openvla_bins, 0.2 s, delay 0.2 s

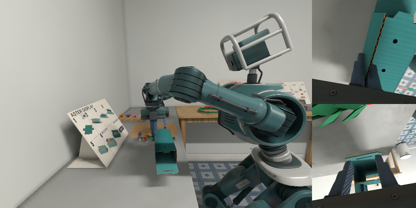R 28 132 915, 5 83 -56, 100 -4 3, 40. L -10 138 742, 5 98 19, 100 -5 3, 1. Base. Camera 416, -4 -98 -19

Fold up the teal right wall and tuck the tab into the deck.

128 128 122 128 128 128 92 127 113 125 128 128 128 0 128 128 128
